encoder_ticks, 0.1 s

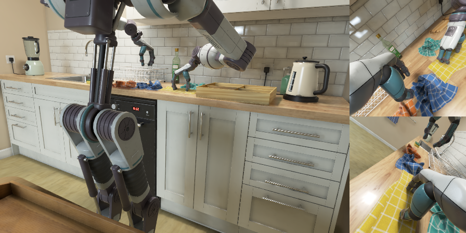R joints 70 23 -67 79 86 -65 -45, 706 65 931, 0 1 -100, 1 100 1, 70, tips 21 13 153, 30 103 155, 5 103 154. L joints 122 65 -124 111 68 -43 42, 679 323 1084, 1 1 -100, -97 26 0, 45, tips 22 -25 153, 30 -91 154, 6 -91 155. Torso joints 553. Base. Camera -654 -606 1128, 86 45 -25, 47 -88 3
2841,2308,1283,2943,3027,1309,1535,70,21,13,153,30,103,155,5,103,154,3433,2789,638,3312,2820,1563,2525,45,22,-25,153,30,-91,154,6,-91,155,553,0,0,2048

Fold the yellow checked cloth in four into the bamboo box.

2842,2307,1281,2940,3025,1307,1534,67,21,16,153,30,102,154,6,101,154,3435,2789,639,3311,2821,1562,2524,46,21,-25,154,30,-91,155,6,-91,155,552,0,0,2048
